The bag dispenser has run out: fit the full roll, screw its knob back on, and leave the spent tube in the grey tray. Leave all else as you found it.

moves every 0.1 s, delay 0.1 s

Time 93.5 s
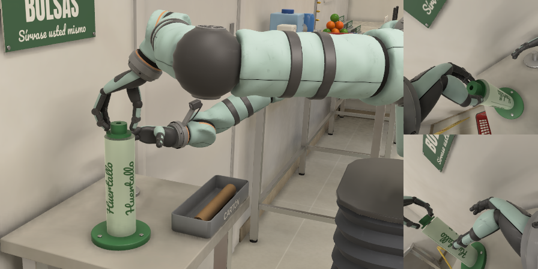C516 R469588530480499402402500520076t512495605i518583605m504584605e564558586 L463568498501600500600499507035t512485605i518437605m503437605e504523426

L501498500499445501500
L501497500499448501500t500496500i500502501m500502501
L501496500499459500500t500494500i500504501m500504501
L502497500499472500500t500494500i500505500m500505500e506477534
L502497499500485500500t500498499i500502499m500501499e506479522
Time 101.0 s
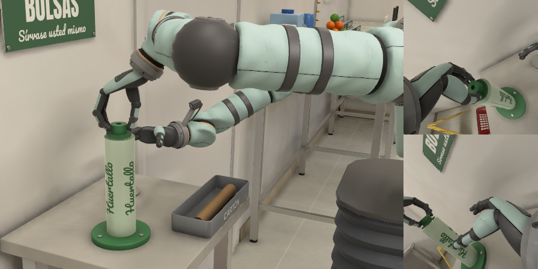C516 R469588530480499402402500520076t512495605i518583605m504584605e564558587 L464568497500600500600500498026t513478604i518439605m503441605e505522423

L501499500500503500500t501492498i500505499m500502499
L501499500500519500500t501488497i499508499m500504499
L501498500500535500500t501486496i499509498
L501498500500543500500t501484496i500511498m501505499
L501499501500545500500t500483495i500513497m501505499
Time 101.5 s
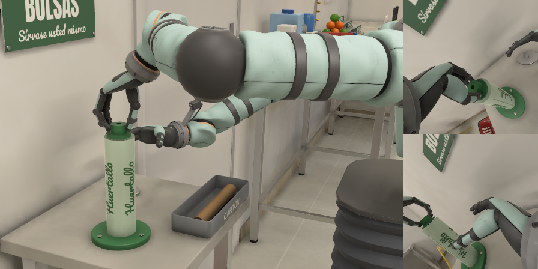C516 R469588530480499402402500520076t512495605i518583605m504584605e564558587 L463569497500600499590500456023t515477604i517440605m503443605e507526415

L501499501500545500500t498481494i500514496m501506498
L502498502500543500500t497479493i500516496
L503498503500534500500t495479492i500517495
L503498503500526500500t493479492
L504498504500528500500t490479492
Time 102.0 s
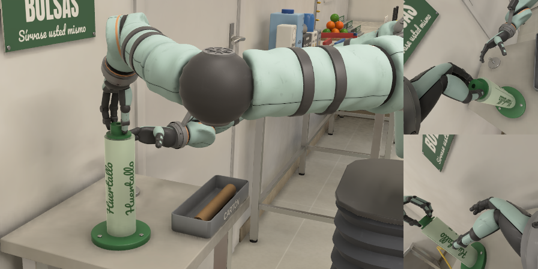C516 R469588530480500402402501520076t512495605i518583605m504584605e564558587 L462569496500600500543500410020t522475604i515440605m502446604e508531412

L505498504500533500500t487480492
L506498504500536500500t484480492m502502499
L507498505499537500500t481481492i503517495
L508497505499538500500t480481493i503520494m502499500
L510497505499536499500t491482494i502517496m502499500
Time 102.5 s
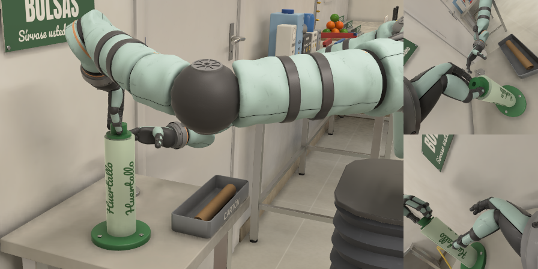C516 R468588530480500402402501520076t512495605i518583605m504584605e564558587 L461569496499600500483500401017t517474603i515438605m502451603e505535421

L511497505499523499500
L510497502499510500500t504483494i501514497
Lt503483494
Li502512497m500499500
L509497500500501500500t502488496i501509498
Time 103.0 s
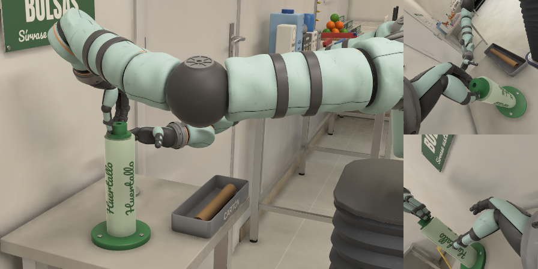C516 R468588530480499402402501520076t512495605i518583605m504584605e564558587 L461569497500600500464500407018t511475604i515441605m503448603e504535427

L509497500499500500500t501496499i501503499
L509498501499499500500t500501500i500499500
L509498501499497500500i500499500m500499500
L508498500499494499500t501501500i500498500m501498500
L506498499499479499500t502501500i500498500m501497500
